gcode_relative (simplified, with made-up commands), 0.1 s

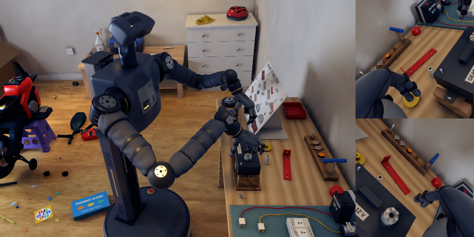R 564 4 176, 0 1 -100, 85 53 0, 96, tips 15 -12 123, 24 106 124, 6 106 125, -10 40 66, -21 39 59. L 487 250 163, -3 -21 -98, -99 14 0, 46, tips 15 -16 125, 24 -77 126, 6 -77 125, -10 -40 66, -22 -39 60. Base. Camera 744 -943 990, -38 74 -56, 90 42 -6

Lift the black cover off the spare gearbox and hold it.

T1 G91 G1 X-2.2 Y14.4 Z-0.2 A-0.2 B-0.1 C-2.0 S96.0
T2 G91 G1 X-4.9 Y-2.8 Z2.9 A-1.3 B0.3 C0.0 S46.6
